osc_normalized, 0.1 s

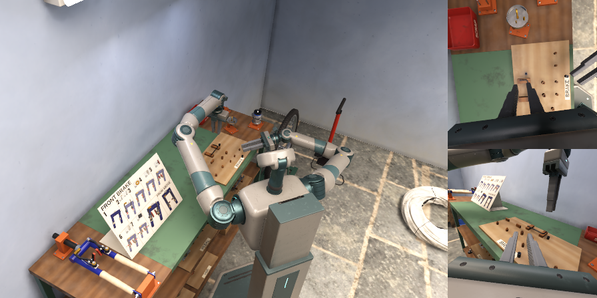R 594 -135 85, 17 96 -24, 98 -18 -1, 25. L 724 -9 143, 12 -8 -99, -72 -70 -3, 23. Base. Camera -903 726 1568, 68 -33 -66, -39 -92 6

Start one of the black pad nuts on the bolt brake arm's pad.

[-0.001, -0.001, -0.006, 0.000, 0.000, 0.000, 0.61, 0.011, -0.041, -0.097, 0.024, 0.034, -0.028, 0.64, 0.000, 0.000, 0.000]
